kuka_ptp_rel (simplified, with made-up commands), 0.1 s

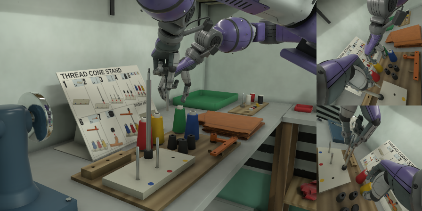R joints 121 44 -98 112 69 -52 37, 516 -56 183, 0 0 -100, 77 64 0, 35, tips 15 22 124, 23 72 125, 6 72 125, -10 40 66. L joints 143 46 -112 122 78 -48 44, 473 58 246, 0 0 -100, -77 64 0, 0, tips 15 -36 124, 16 -55 126, 6 -45 66, -10 -41 59. Torso joints 416. Base. Camera 41 734 360, 55 -81 -21, -82 -57 1

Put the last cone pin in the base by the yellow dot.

R: PTP_REL {A1 0.22, A2 0.02, A3 0.10, A4 0.08, A5 0.14, A6 -0.15, A7 -0.01}
L: PTP_REL {A1 -2.13, A2 -0.19, A3 -1.13, A4 0.86, A5 -4.63, A6 0.82, A7 2.85}
SET_torso({t1 -1.2})
